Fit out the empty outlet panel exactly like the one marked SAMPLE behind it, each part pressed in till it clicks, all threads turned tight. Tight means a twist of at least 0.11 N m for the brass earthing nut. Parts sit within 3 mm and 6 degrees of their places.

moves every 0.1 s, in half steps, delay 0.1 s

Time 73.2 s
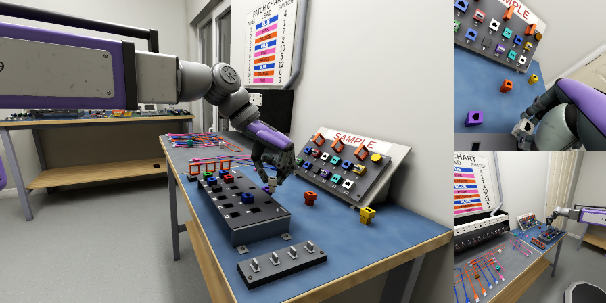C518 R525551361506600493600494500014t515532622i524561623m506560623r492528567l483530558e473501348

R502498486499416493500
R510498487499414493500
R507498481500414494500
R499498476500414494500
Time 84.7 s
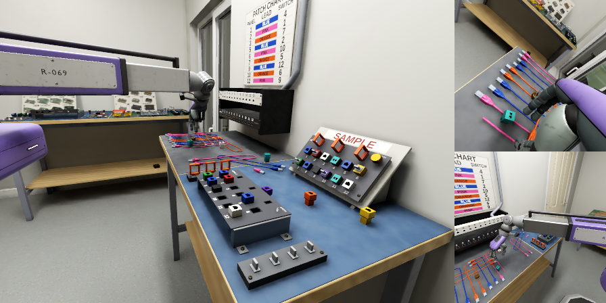C518 R462551503500600499462501592032t515524621i523572623m506572623r491532579l482532570e460499459

R472516633
R475540615
R479560595
R485564563
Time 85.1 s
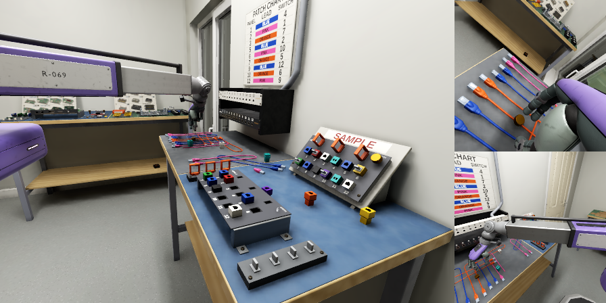C518 R457558526500600499462501592032t515524621i523572623m506572623r491532579l482532570e457506481

R492548536
R497526514
R499508504
hold
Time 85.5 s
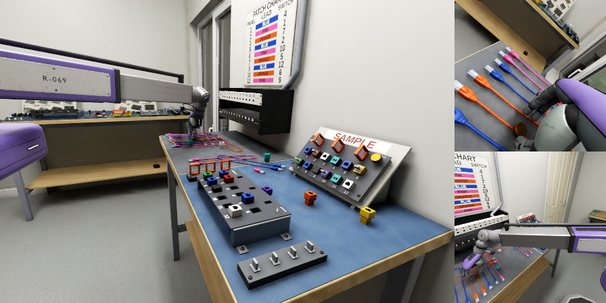C518 R456565531500600499462501593032t515524621i523572623m506572623r491532579l482532570e456512485

hold
R501508498t500503500i500498500m500497500
R501518498t500504500i500495500m500493500
R501520498i500492500m500495500
R499516497t500504500i500496500m500495500
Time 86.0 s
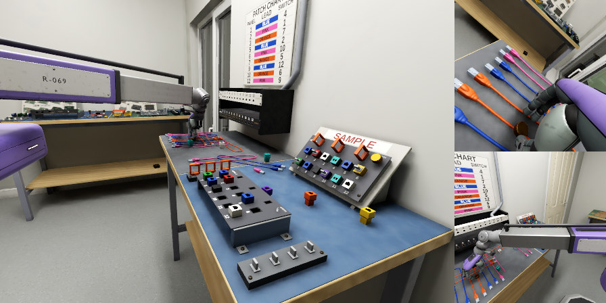C518 R456567531500600500462500593026t515527621i523568623m506567623r491532579l482532570e456514485

R499508497i500496500m500496500
Rt500503500i500497500
Rt500503500
R499494497t501506499i500498500m500497499r500500499
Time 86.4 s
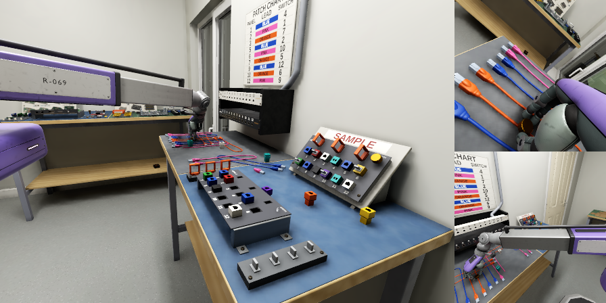C518 R456569531500600500462500593018t515530622i523563623m506563623r491532579l482532570e456516485

R499476497t502521492i499490497m500489495r500499496l501499497
R500456496t504533483i497483494m499483491l502499496
R506440481t503527487i497484495m499485493r500499496
R515434458502498501500t503525488r500499496l502500496
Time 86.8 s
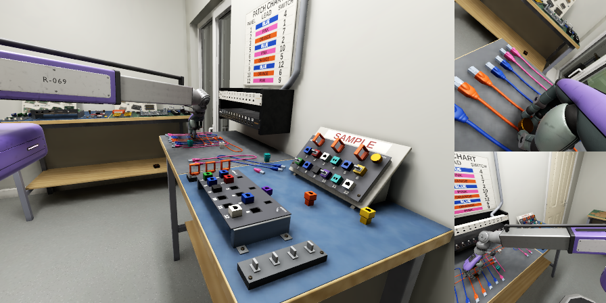C518 R456564531500600500462500593013t515534621i523562623m505561622r491531576l483531567e457510484

R527432427t503524489m501486494r500499496l501499496
R538436401500496500500t502521491i498484496m501488495r500499496l501499496
R547458379t501517493i499488497m500490496r500499496l501499496
R550480371498496499500t500513495i499491498m499492497r500499496l501500496
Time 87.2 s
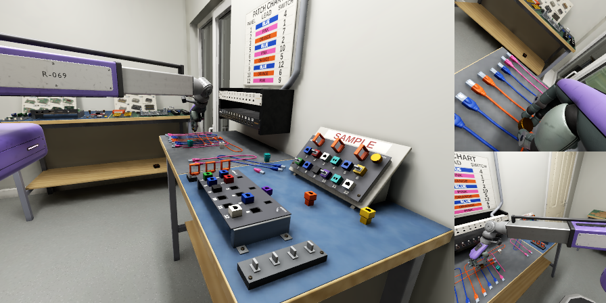C518 R462552516500600501461500592013t516534621i523563623m506561622r492530572l483530562e462500468

R552496366499496502500t499510497i499494499m500495499r500499496
R551498367499494502500t499507498i499496499m501497499r500499496l500500498
R549500367t500505499i499498500m501498500r500500496l500501498
R549500367498496499500t500504499m500499500l500501500
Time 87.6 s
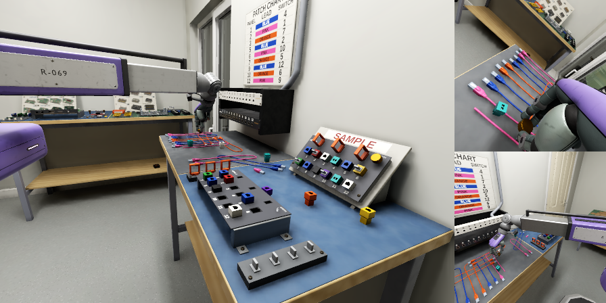C518 R472551491500600501458499591015t514531622i524562623m506561623r492528568l483530558e470500446

R549500367498496499500t501503499i500499500r500501499l500501503
R552500366498494499500t501502499m500499499r500501502l500500505
R551500367498494499500r500501503l500500506
R552500366498494499500t501505499r500500503
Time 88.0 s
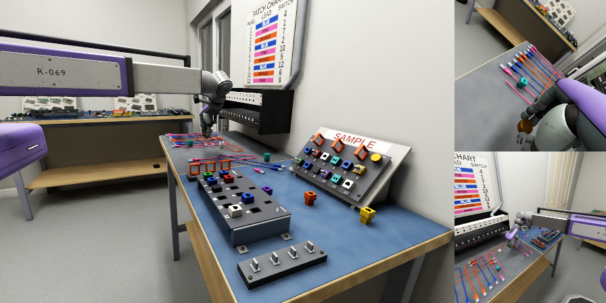C518 R481551465500600501455499589017t514530622i524562623m506562623r492529568l483531560e478500424

R552498366t501509497i499497499m500497498r499500500l501500502
R552498366497496501500t502514496i499494499m500494498r500500496l501500499
R552500366497494501500i499493498r500499496l501500497
R551500367t502519493i498489497m499491496r500499496l501500497
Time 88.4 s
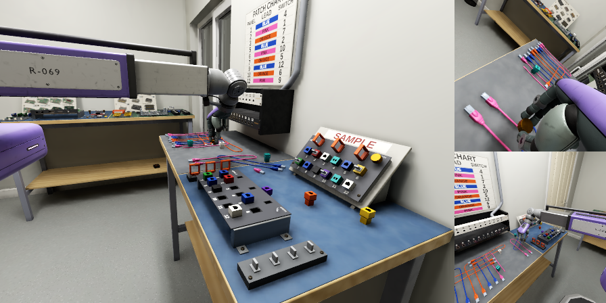C518 R491551440500600501453499588015t515532621i524563623m507562622r492530569l483531562e487500402

R550500365498494499500t502518493m499490496r500499496l501500497
R550500365498494499500t502517494r500500496
R552500366i499490498m500492497
R552500366497496501500t503516494r500500497l500500499
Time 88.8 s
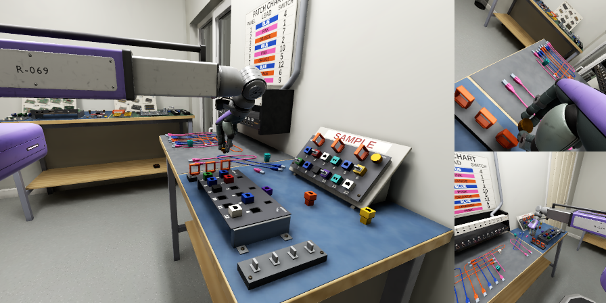C518 R501551415500600501450499586014t514532621i523562623m506561622r492529565l483531558e495500381

R553500364497494501500t503515495i499491498
R552500366t502512496i498494499m500494498
R552500366498496499500t502509497i499496499m500496499
R552500366498496499500t502507498i499497499m500498499r499501499
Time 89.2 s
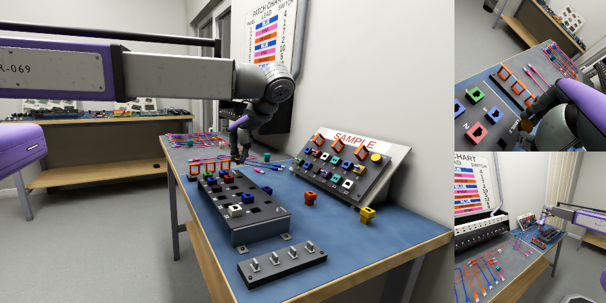C518 R511551389500600501447499585014t514532622i524561623m506561623r492528564l483531557e505500360

R551500367498494499500t502505499i499498500r499501500l501500503
R551500367t501504499m500499500r499501502l501500504
R546506374498496499500t501503499i500499500r500501504l501500506
R542514385r500501505l501501506
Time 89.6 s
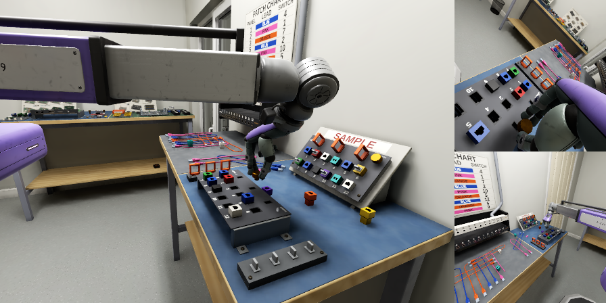C518 R521551364500600501445499583016t515531622i523562623m506561623r492529566l483531559e515500340

R532522416t501503499m500499500r500501504l500501506
R522524444497498501500t501504499r499500503
R510516474t501505499i499498500
Rm500498499r500500499l501500501
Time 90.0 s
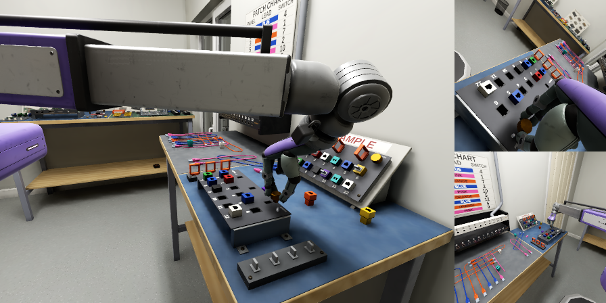C518 R527555349500600500444499583016t515531622i524562623m506561623r492530572l482531564e521504329

Rr500500498l501500500
R498498499
hold
R498500499t500504499
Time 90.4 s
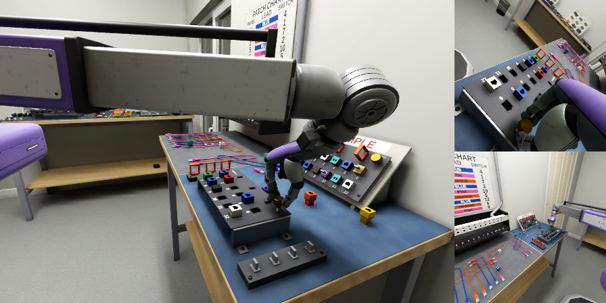C518 R527556348500600500444500583016t515531622i524562623m506561623r492530572l483531564e521504329

R500500500r500500499
R500502500
R500504500
R498506499
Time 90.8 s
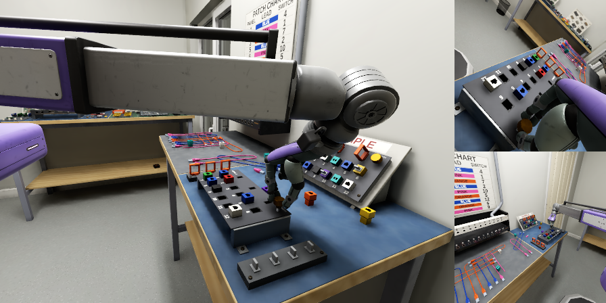C518 R527556348500600500444500583016t515531622i524562623m506561623r492530572l483531564e521505330

R498508499
R498506499501508498500
R498504499501524498500
R498502499500546500500t501505499
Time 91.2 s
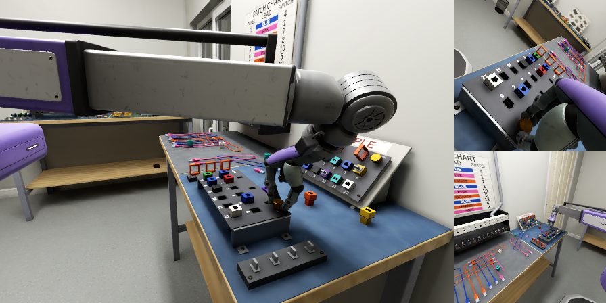C518 R527558348500600500449500586016t515531622i524563623m507561623r492530572l483531564e520506329

R498502499502570501500
R499500497500592500500
R499500497501610498500
R499498497501596498500t501504499m500499500
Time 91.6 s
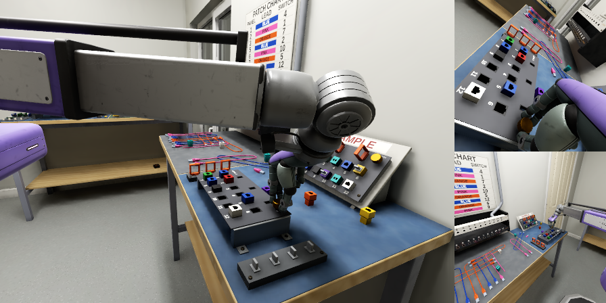C518 R528558348499600499503501600015t515531622i524563623m506561623r492530572l483531564e506506324

R496498499503554499500t502503499i500498500
R498498499501518498500t502502499m499500500r499500500l501500502
Ri500499500r500500501
Rt502502500r500500502l500501503
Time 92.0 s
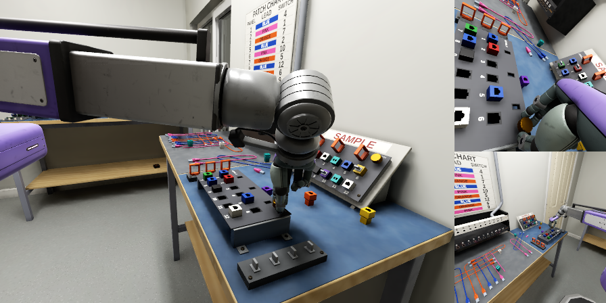C518 R528558348500600500527500596016t514531622i524563623m506561623r492530573l483531565e499506324

Rt502504499i499497499m500499499
Rt502506498m501498499r500500498l501501500
R497498501r500499496l501500498
Rt502509497i499494499m500496499l501500497
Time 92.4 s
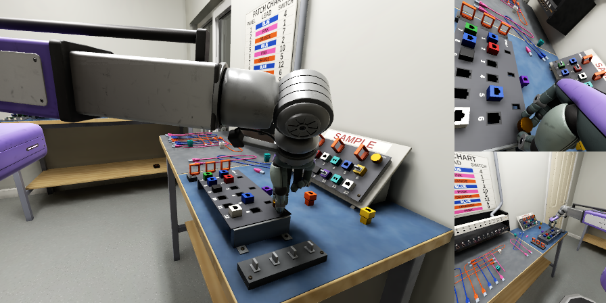C518 R527558348500600500527500596015t515531622i524563623m506560622r492530573l483532565e499506324

R497496503t503513496i499493499m499495498r500499496l501499496
Rt503516494i499491498m499493497r500499496l501500496
Rt503514496i499493499m500496498r500499496l501500496
Rt504512496i499495499m500497499r500499496l501500497
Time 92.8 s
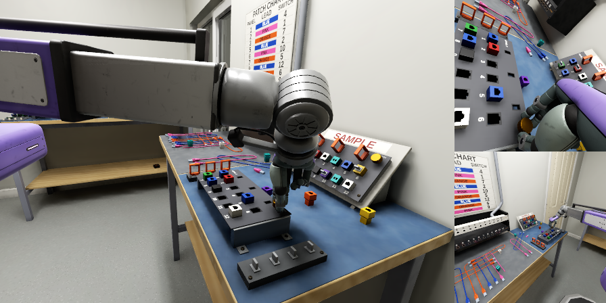C518 R527558348500600500527500596014t514531622i524561623m506558622r492529568l483531560e498506324

R496498500500508500500t504515495i499494498r500500496
R496496500500548500500t505523491i498489497m500492497
R494496500499592502500t506527488i498487496m500490495
R491496501500620500500i498486496m500489495r499500497l500500499
R493496501500626500500t506527488i498485496
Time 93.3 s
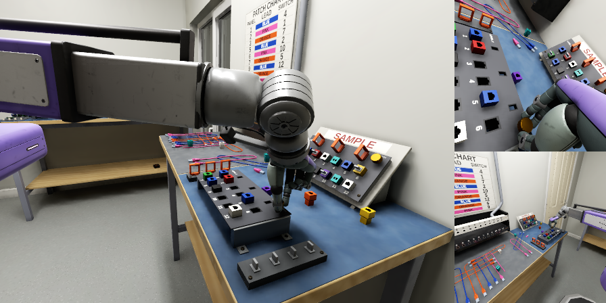C518 R527558348499600500561501579013t514532621i524562623m506558622r492529566l483531558e486506328

R492496503501624498500
R494496504501620498500m499488494
R493496506499618497500
R495496507498616499500
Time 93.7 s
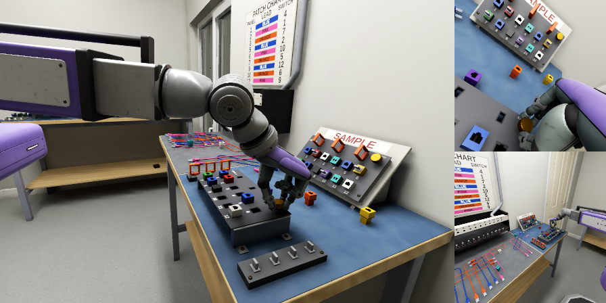C518 R527558348499600501600501509012t513533621i524561623m507559622r492528564l483531557e474506344

R498496506498618499500
R498496506498622499500t508526488m499487494
R498496506498626499500
R500496504498628499500
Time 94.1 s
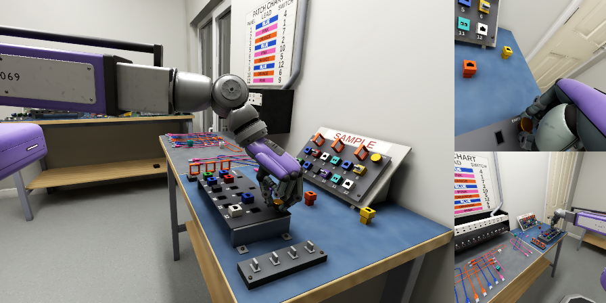C518 R526558348499600501576501435012t513533621i524561623m507559622r492528564l483531557e480506361

R500496504497628501500
R501496503499630502500
R503496503499628502500t508526488
R504496501499628502500
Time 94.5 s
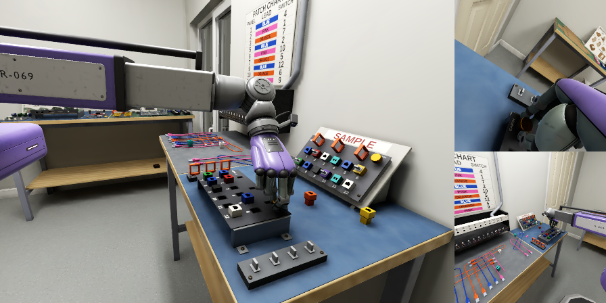C518 R526558348501600501500501400012t514533622i524561623m507558622r492528564l483531557e501506371

R504496501499598502500
R503496499499554502500
hold
hold
